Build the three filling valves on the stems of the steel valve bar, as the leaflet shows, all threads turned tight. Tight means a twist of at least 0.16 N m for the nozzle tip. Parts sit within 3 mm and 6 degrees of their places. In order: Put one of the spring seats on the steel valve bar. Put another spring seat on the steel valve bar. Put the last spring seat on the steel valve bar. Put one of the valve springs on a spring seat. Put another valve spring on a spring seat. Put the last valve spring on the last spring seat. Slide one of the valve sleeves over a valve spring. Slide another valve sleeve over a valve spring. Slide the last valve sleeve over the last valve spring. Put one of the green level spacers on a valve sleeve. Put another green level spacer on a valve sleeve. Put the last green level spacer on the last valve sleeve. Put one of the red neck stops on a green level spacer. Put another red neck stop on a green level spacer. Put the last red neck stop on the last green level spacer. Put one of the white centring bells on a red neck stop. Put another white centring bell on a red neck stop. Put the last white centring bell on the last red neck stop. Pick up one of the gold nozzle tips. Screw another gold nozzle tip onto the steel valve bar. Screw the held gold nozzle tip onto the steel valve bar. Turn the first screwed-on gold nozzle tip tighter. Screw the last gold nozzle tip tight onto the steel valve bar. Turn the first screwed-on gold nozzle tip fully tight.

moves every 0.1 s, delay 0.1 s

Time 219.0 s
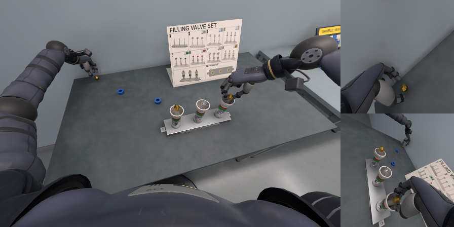C556 R559585327500600500414500550011t506535622i524558624m505563625r490541557l479541552e634538259 L382613399500600500511500401034t515477624i524429626m506427626r490459566l479461559e386568296

R501502502500519499500t519529487m499481491r500501499 L500501501
R500502501500519499500 Lm500499500
R500502501500519500500t521529487m497480491r500502499
R499502500500518500500t521529487i496487495m500484493
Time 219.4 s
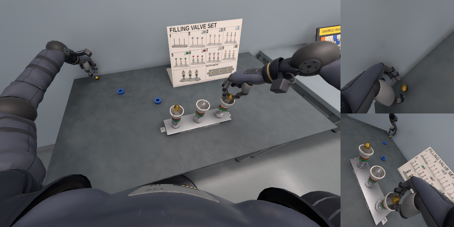C556 R559585328500600501430500572009t506535622i525559625m505560625r490542556l478541551e634538257 L382613399500600500511500401034t515477624i524429626m506428626r490459566l479461559e386568296

R499502499500518499500t522529486i496486494m500486493 Lm500499499
R499502500500518499500
R500502501500513500500t520530486m500483492
hold
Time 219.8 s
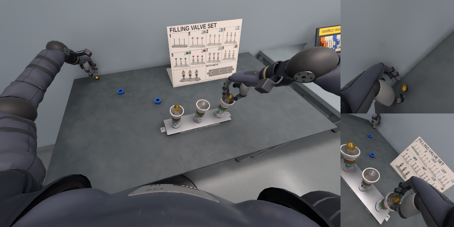C556 R558585327500600501451499587011t511534623i524558624m505562625r490543555l478541551e635537257 L382613399500600500511500401034t515477624i524429626m506429625r490459566l479461559e386568296

hold
R501501503t513527489i497489496m499484493 L500508503
R502501505499501499500t507511497i499496499m499493498 L499516503t500498500i500502500m500501501
Rt500499500i500501500m499500500 L499520503t500496499i500503499m500500501
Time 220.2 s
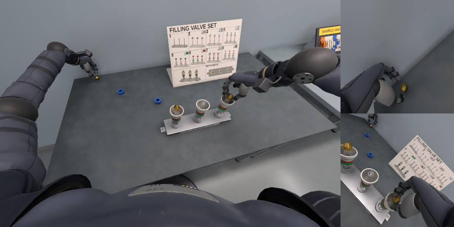C556 R558585328500600501452499588012t511534623i524558624m506563626r490543555l478541551e634537257 L382614400500600500511500401033t515477624i524429626m506430625r490459566l479461559e386569296

Rt500498500i500502500m500502500 L500519503t500491498i500505499m500503499r500500497l500499498
Rt501498500i500504500m500504500 L501511502t500500501i500501500m501500500r499500500l500500501
Rt501498500i499503500m500505500 Lt500503501i500499501m500498501r500500501l500500501
Rt502495500i500507500m500504500r500498504l500500502 Lt500504501
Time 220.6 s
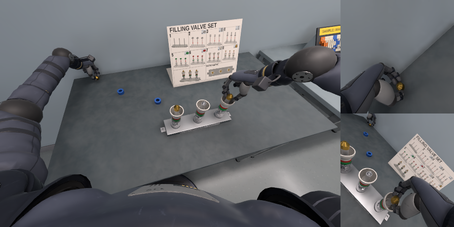C556 R559585328500600501453500588019t511530624i525562625m506565626r490543555l478541551e634537257 L381620400500600500512500401025t515473624i524432625m507433625r490459565l479461559e387571296

Rt503495500i499507500l500499503 Lt500496500i500504500m500503500
Ri499504501r500498507l501498506 Li500506500m500505500
Rt502499501r500500504 Lt500495500i500506500m500505500
Rr500500504l500500503 Lt500496500i500504500m500504500
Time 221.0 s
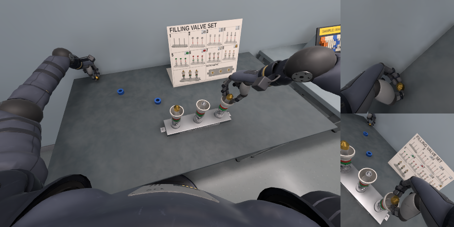C556 R559585328501600500453500588029t514525624i524568626m506568626r490541562l479539557e634537257 L381620400500600500511500401019t515471624i524437626m506437625r490459566l478461560e388571296

Rl500500502 Lt500497499i500502499m500501499r500500499
Rt501501500r500500502l500500502 Lt501493498i499504499m500503499r500500498l500500498
Lt501488497i499506498m500504498r500500497l501500497
Rr500499501 Lt501489497i499507498r500500497
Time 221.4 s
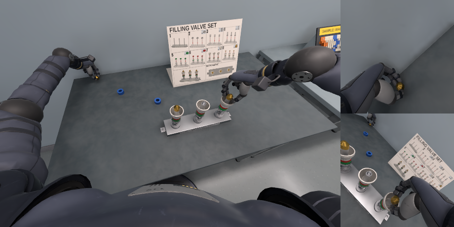C556 R559585328501600500453500588028t515525625i523568626m506568626r490541565l479539559e634537257 L381620400500600500511500401016t515469624i524437626m506439625r490459565l478461559e388571296

Rr500499501 Lt501489497i499508498m500505498r500500497l501499497
Lt501491498m499504499r499500497
Lt501493498i499506498m499503499r499500497l500500498
Lr500500497l500500498
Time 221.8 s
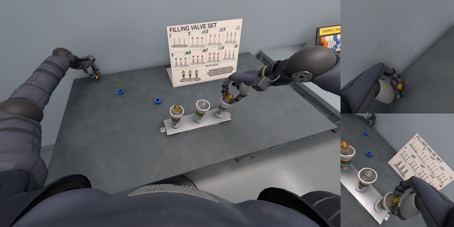C556 R559585328501600500453500588028t515525625i523568626m506568626r490540566l479539559e634537257 L381620400500600500511500401015t515469624i524438626m506440625r490459561l479460555e388571296

R500498500 Ll500500498
R500488500 Lt502492498r500499497l500499498
R501476500 L501498499
R506465498e500490494 L504491497500502500500
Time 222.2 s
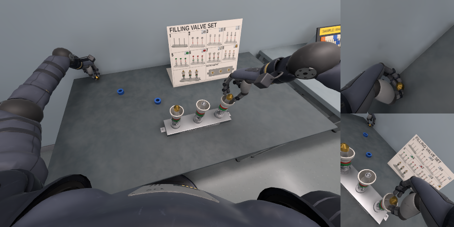C556 R559580328501600500453500588028t515525625i523568626m506568626r490540566l479539559e634536257 L382620400500600500511500401015t515469624i524438625m506440624r490459557l478459552e388571296

R514459495e502491487 L510484494500504500500r500499499l500499499
R528465491 L524483488500506500500e487494489
R540476487 L537485481500508500500
R546487485 L543486477500508500500t501491497r499499499
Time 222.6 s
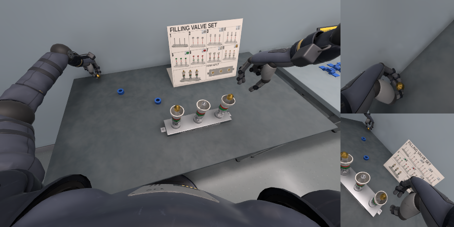C556 R568566326501600501453500588028t515526625i523568626m506568626r490540566l479539559e636534251 L389614396500600500504500400015t515469624i524438625m506440624r490458557l478458552e385569293

R546495486 L544487476500508500500t501490497i499507498m500503499l500500499
R537498489 L544488477499509500500t501489497m500504499
R526500492 L544488478499509499500t502488497i498508498
R513500496 L543488478499509499500m500504498
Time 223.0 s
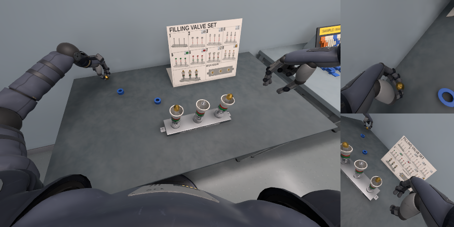C556 R585564320500600501453499588028t515525625i523568626m506568626r490540566l479539559e638543238 L408609386500600500491500400014t515468624i524438625m506440625r489457556l478458551e379569287

R504500499 L543487477500509500500
L544487477500509500500
L544487477499508499500e501496503
R500500500 L544487477499508499500
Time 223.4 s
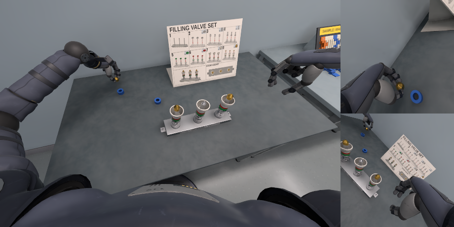C556 R587564320500600500452500588028t515525625i523568626m506568626r490540566l479539559e638544236 L427603376500600500479500402014t515468624i523438626m506440624r489457556l478458551e378568286

L544487477500509500500
L544487477500509500500
L544487478499509499500
L544487478499509499500
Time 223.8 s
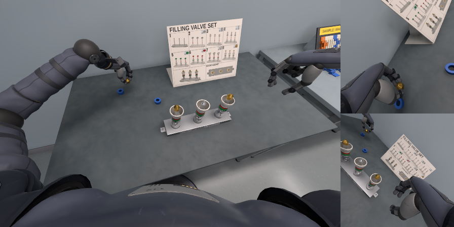C556 R587564320501600500453500588028t515525625i523568626m506568626r490540566l479539559e638544236 L446598366500600500466500406014t515468624i523438626m506440624r489457556l478458551e380568289

L543487477500508500500t501491497m500503499
L543487477500508500500t501493498i499506498m500502499
L544487477499509500500t501491498i499507498
L544487477499509500500t501489497m500503499e520497520
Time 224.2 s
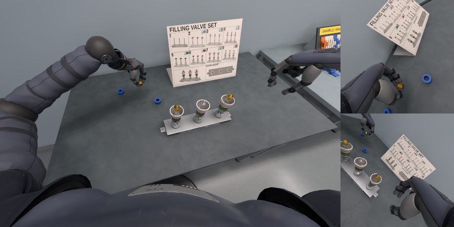C556 R587564320501600500453500588028t515525625i523568626m506568626r490540566l479539559e638544236 L465592356500600500454500411015t515469624i523438626m506440624r489457556l478458551e386569296

L544488477500509500500t501492498i499506498m500502499e521496520
L544488477500509499500
L544487477500508499500
L544487477500508500500
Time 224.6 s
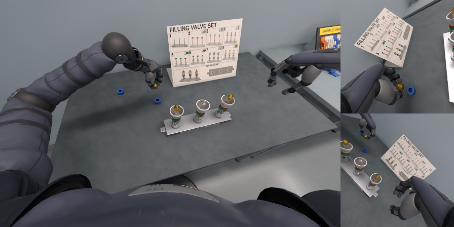C556 R587564320501600500453500588028t515525624i523568626m506568626r490540566l479539559e638544236 L485587346500600500443500418015t515469624i523438625m506440624r489457556l478458551e396567305

L543488477499509500500
L543488477499509500500
L544489477500509500500
L544490477500509500500
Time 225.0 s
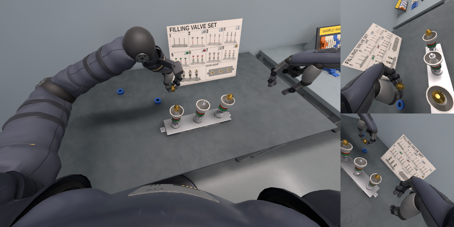C556 R587564320501600500453500588028t515526624i523568626m506568626r490540566l479539559e638544236 L504582336500600499433499426015t515469624i523438625m506440624r489457556l478458551e411566314

L544491477500508499500
L544493477500508499500
L542494478500508500500e538490509
L534496482500507500500
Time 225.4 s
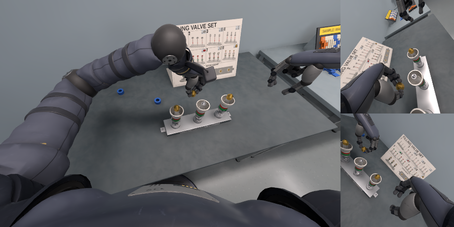C556 R587564320501600500453500588028t515525625i523568626m506568626r490540566l479539559e638544236 L525578325500600499423499436015t515469624i523438625m506440624r489457556l478458551e433561321

L524498487500505499500
L512500493
hold
hold
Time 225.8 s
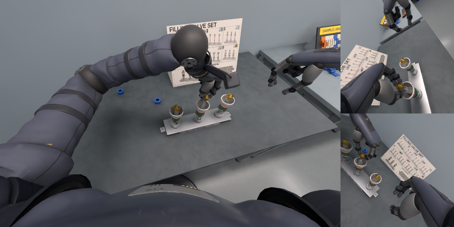C556 R587564320501600500453500588028t515525624i523568626m506568626r490540566l479539559e638544236 L532577322500600499420500440015t515469624i523438625m506440624r489457556l478458551e439560321

hold
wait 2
R500499499
R500499498
R500499498
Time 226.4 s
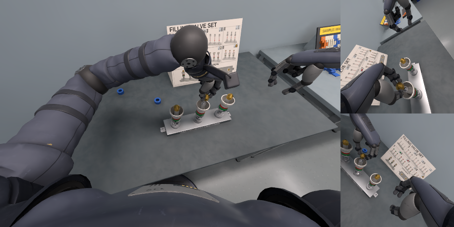C556 R587564319501600500453500588028t515525625i523568626m506568626r490540566l479539559e638544236 L532577322500600499420500440015t515469624i523438625m506440624r489457556l478458551e439561321

hold
hold
hold
L499504498501500501500t501490497i499507498
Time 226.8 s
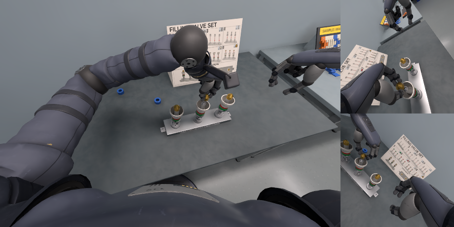C556 R587564319501600500453500588028t515525625i523568626m506568626r490540566l479539559e638544235 L532577322500600499420500440015t515469624i523438625m506440624r489457556l478458551e439561321

L499509497t501489497m500503499
L500511498
L500510499500501500500
L500506500500507500500t502490497
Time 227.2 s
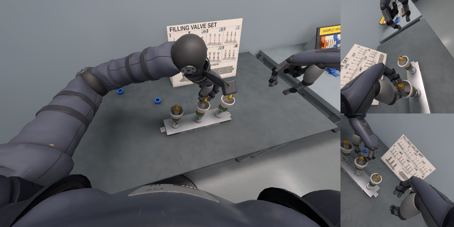C556 R587564319501600500453500588028t515525625i523568626m506568626r490540566l479539559e638544235 L532581321499600500420500440014t514468624i523438626m506440624r489457556l478458551e438562321

L499502500500513499500
L500500500500516499500
L500500500500516500500
L500499500500516500500
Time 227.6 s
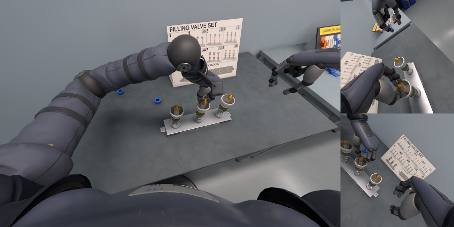C556 R587564319501600500453500588028t515526625i523568626m506568626r490540566l479539559e638544235 L532582321500600500410500456014t515469624i523438626m506440624r489457556l478458551e436564320

L500499499500516500500
L500500500500516500500
L500500500500515500500t501492498i499506498m500502499
L500500499500509500500t500497500i500502500m500501500
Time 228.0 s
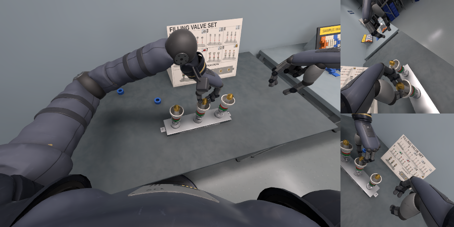C556 R587564319501600500453500588028t515526625i523568626m506568626r490540566l479539559e638544235 L532582321500600500402500482015t515469624i523438626m506440624r489457556l478458551e435566320

Lt500501500i500499500m500499500
Lt500502500i500498500m500498500
Lt500503500i500497500m500496500
Lt500503500i500497500m500496500
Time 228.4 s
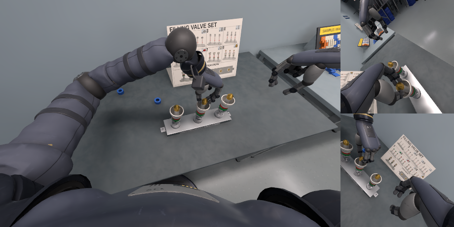C556 R587564319501600500453500588028t515526625i523568626m506568626r490540566l479539559e638544235 L532582321500600500401500484018t515471624i523436626m506438624r489457556l478458551e435566320

Lt500502500
Li500498500m500497501r500502504l501501504
Lr500501504l500501503
Lr501502507l501502505
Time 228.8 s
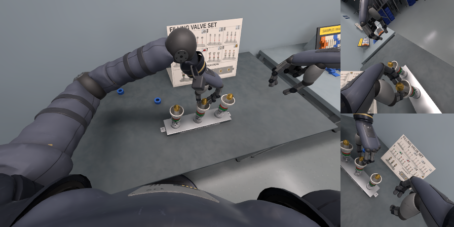C556 R587564319501600500453500588028t515525625i523568626m506568626r490540566l479539559e638544235 L532582321500600500401500484024t515473624i524433626m506434625r490459558l478459553e435566320

Lt500501500l500500503
Lr500500504l500500503
L500501500r500500502l500500502
L505501501r500500502
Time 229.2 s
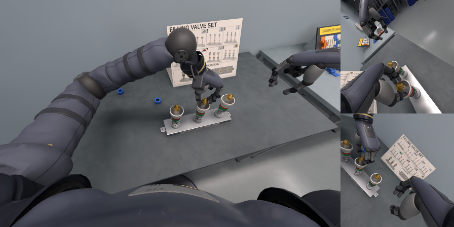C556 R587564319501600500453500588028t515525625i523568626m506568626r490540566l479539559e638544235 L532582321500600500401500484025t515474624i524432626m506433625r490459564l478460557e435566320

L509500503l501500501
L509500511500499500500r500500501l501500501
L504500519t500497500
L486500515500499500500t499493500l500501501
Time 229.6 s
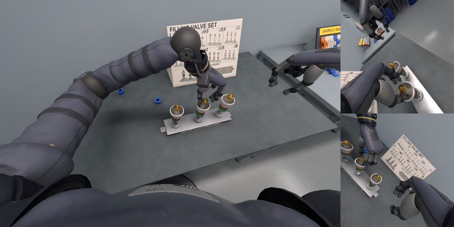C556 R587563319501600500453500588028t515525625i523568626m506568626r490540566l479539559e638544235 L535583325500600500401500483029t515477625i524432626m506433625r490460566l479460558e438565321

L471500504500499500500t500495500
L480500488t500499500
L498499475500499500500
L507500466500499500500
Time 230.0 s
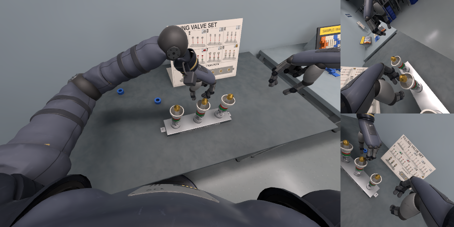C556 R588563319501600500453500588028t515525625i523568626m506568626r490540566l479539559e639544235 L527583324500600501402500481026t515473625i522429626m506433625r490460566l478461559e431566319

L508500461i502507499
L517500478499500501500i501510498m501502499
L525500501i500503499m501507498
L515500517500499500500i500500499
